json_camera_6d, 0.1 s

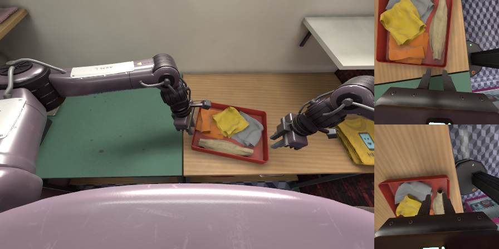R 340 67 585, -15 47 87, -21 84 -49, 28. L 18 17 615, 27 53 80, -21 85 -49, 28. Base. Head 0 60. Camera 682, 0 -50 -86
{"right": {"position": [0.340, 0.067, 0.585], "rotation": [0.967, 0.255, 0.024, -0.210, 0.843, -0.494], "gripper": 0.028}, "left": {"position": [0.018, 0.017, 0.615], "rotation": [0.940, 0.034, -0.340, -0.209, 0.845, -0.492], "gripper": 0.028}, "base": [0.000, 0.000, 0.000], "head": [0.002, 1.040]}

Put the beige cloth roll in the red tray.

{"right": {"position": [0.359, 0.062, 0.574], "rotation": [0.964, 0.262, 0.037, -0.210, 0.844, -0.493], "gripper": 0.068}, "left": {"position": [-0.009, 0.015, 0.603], "rotation": [0.934, 0.013, -0.356, -0.199, 0.848, -0.492], "gripper": 0.066}, "base": [0.000, 0.000, 0.000], "head": [0.004, 1.040]}
